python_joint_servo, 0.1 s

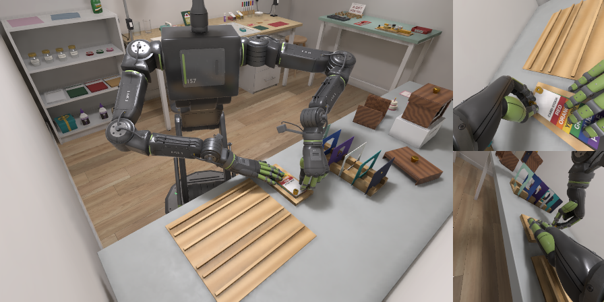R joints 59 17 -85 92 69 -36 -12, 406 137 -21, 4 23 -97, 13 96 24, 30, tips 56 104 75, 27 144 97, 4 153 102, -18 145 97, -40 121 88. L joints 83 66 -100 110 53 -49 51, 498 288 36, -1 0 -100, -99 14 1, 3, tips 23 -36 124, 26 -58 126, 6 -50 123, -10 -42 56, -22 -42 51. Torso joints 375. Base. Camera 1058 -85 683, -76 14 -63, 18 98 1
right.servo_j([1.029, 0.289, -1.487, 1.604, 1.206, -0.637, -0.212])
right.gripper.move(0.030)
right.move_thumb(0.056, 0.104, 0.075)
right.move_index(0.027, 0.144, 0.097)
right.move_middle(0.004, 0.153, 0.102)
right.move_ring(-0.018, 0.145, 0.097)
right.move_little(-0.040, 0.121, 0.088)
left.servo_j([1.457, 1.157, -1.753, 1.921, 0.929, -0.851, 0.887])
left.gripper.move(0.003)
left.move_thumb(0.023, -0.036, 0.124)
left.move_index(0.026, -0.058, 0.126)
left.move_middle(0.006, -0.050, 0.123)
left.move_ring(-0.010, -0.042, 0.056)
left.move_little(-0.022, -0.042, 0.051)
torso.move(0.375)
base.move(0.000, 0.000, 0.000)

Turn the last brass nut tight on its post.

right.servo_j([1.037, 0.279, -1.495, 1.592, 1.207, -0.662, -0.205])
right.gripper.move(0.015)
right.move_middle(0.005, 0.143, 0.112)
right.move_ring(-0.018, 0.144, 0.097)
right.move_little(-0.040, 0.122, 0.085)
left.servo_j([1.460, 1.147, -1.752, 1.913, 0.937, -0.850, 0.879])
left.gripper.move(0.000)
left.move_thumb(0.010, -0.058, 0.115)
left.move_index(0.021, -0.043, 0.120)
left.move_middle(0.006, -0.051, 0.123)
left.move_ring(-0.011, -0.043, 0.055)
left.move_little(-0.021, -0.041, 0.051)
base.move(0.000, 0.000, -0.001)
